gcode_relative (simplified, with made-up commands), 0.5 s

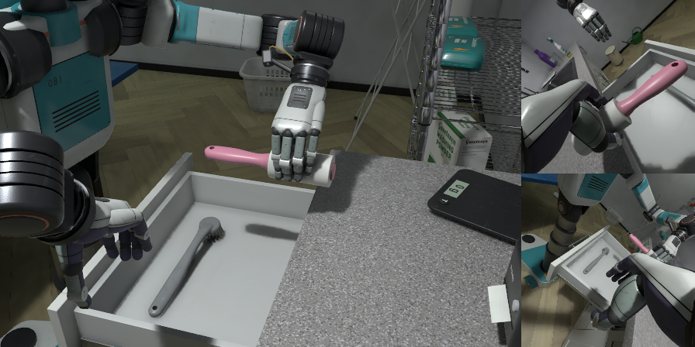R 374 -284 1013, 0 0 -100, -24 97 0, 70, tips 15 5 122, 21 90 122, 4 90 123, -12 90 120, -28 90 104. L 461 77 998, 0 0 -100, -11 99 0, 48, tips 15 -14 122, 20 -77 123, 4 -76 123, -13 -77 120, -28 -74 107. Camera 758 -618 1433, -39 77 -51, 89 45 -1

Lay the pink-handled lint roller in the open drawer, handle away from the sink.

T1 G91 G1 X4.6 Y-15.5 Z0.6 A0.2 B0.3 C-0.5 S70.0
T2 G91 G1 X-28.4 Y-33.0 Z-6.7 A-0.1 B0.0 C-32.8 S32.8
T2 M100 (ring) -0.1 1.0 -0.8
